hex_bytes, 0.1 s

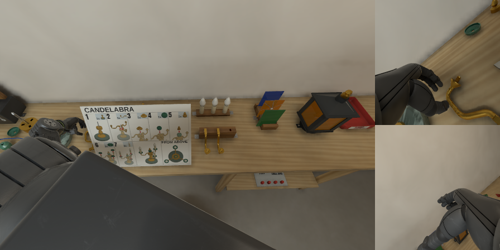R 453 61 190, -51 52 69, 79 -3 61, 81, tips 13 -10 103, 18 89 104, 3 90 105, -11 90 102, -24 88 86. L -529 692 414, 3 100 2, 10 2 -99, 28, tips 13 -19 104, 20 -60 105, 5 -59 105, -8 -33 55, -18 -32 50. Base. Head 26 57. Camera 1540, 0 84 54, 100 0 0

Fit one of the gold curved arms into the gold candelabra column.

80080080080080080000080080080080080080080080080080080080080080080080F7DE80880A82D790A87800800800800800800800800800800800800800800800800800800800800
